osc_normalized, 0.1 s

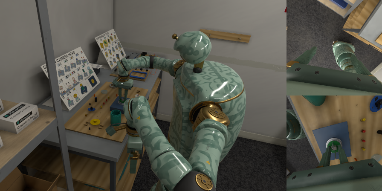R 416 -281 944, 0 0 -100, 96 -27 0, 24. L 341 270 1021, 0 0 -100, -1 -100 0, 110. Base. Camera 359 801 1586, -5 -87 -50, -100 2 8

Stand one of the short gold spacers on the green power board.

[0.015, 0.007, 0.098, 0.000, 0.000, 0.000, 0.56, 0.000, 0.000, 0.000, 0.000, 0.000, 0.000, -1.00, 0.000, 0.000, 0.000]
